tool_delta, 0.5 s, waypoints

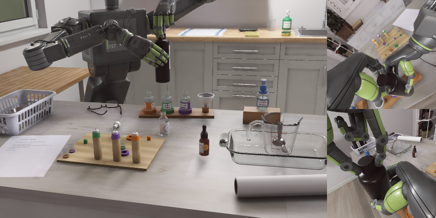R -15 293 1485, 71 62 33, 45 -4 -89, 48, tips 17 16 124, 22 79 126, 4 80 126, -13 76 122, -28 71 109. L -13 206 1485, 1 100 -1, 30 1 95, 21, tips 17 -27 124, 24 -64 125, 6 -64 125, -9 -41 58, -21 -41 52. Base. Camera 512, -1 32 95, 100 3 0

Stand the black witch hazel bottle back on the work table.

R500500500500500500485t503552478i498470492m500481495r500494499l500501500 L500500500500501560484t497472489i498514495m500513494r499499499l500500500 B500500500
